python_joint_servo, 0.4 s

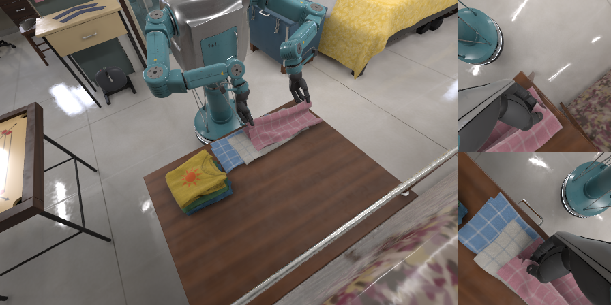R joints 92 30 -87 104 55 -83 -104, 609 -122 786, 87 0 -50, -50 1 -87, 0, tips 15 43 122, 21 53 124, 4 53 123. L joints 87 32 -80 98 52 -82 -114, 640 148 777, 87 -1 -49, 49 0 87, 0, tips 16 -43 122, 21 -56 125, 5 -54 123. Torso joints 154. Base. Camera 1116 -442 1430, -55 22 -81, 51 85 -12
right.servo_j([1.614, 0.524, -1.520, 1.818, 0.960, -1.441, -1.818])
right.gripper.move(0.000)
right.move_thumb(0.015, 0.043, 0.122)
right.move_index(0.021, 0.053, 0.124)
right.move_middle(0.004, 0.053, 0.123)
left.servo_j([1.517, 0.551, -1.399, 1.711, 0.914, -1.424, -1.993])
left.gripper.move(0.000)
left.move_thumb(0.016, -0.043, 0.122)
left.move_index(0.021, -0.056, 0.125)
left.move_middle(0.005, -0.054, 0.123)
torso.move(0.154)
base.move(0.000, 0.000, 0.000)

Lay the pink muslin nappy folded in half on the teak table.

right.servo_j([1.590, 0.510, -1.517, 1.785, 1.053, -1.465, -1.849])
right.move_thumb(0.017, 0.054, 0.118)
right.move_index(0.020, 0.045, 0.121)
right.move_middle(0.004, 0.051, 0.122)
left.servo_j([1.503, 0.541, -1.395, 1.686, 1.004, -1.464, -2.021])
left.move_thumb(0.017, -0.055, 0.117)
left.move_index(0.020, -0.047, 0.121)
left.move_middle(0.005, -0.052, 0.122)
